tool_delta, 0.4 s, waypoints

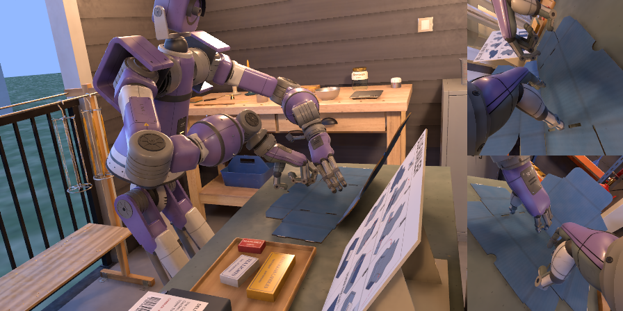R 124 419 1040, 9 100 -1, 99 -9 -14, 29, tips 16 17 107, 16 78 108, 6 44 74, -10 40 66. L 245 435 1113, 47 87 -14, 25 1 97, 91, tips 25 2 126, 22 -101 126, 4 -106 125, -12 -107 122. Base. Camera 468, -3 28 96, 99 11 0

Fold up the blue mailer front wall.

R584503517499500503499t500500500i500500500m500500500r500500499 L483496508499534500505t490510497i499496498 B500500500
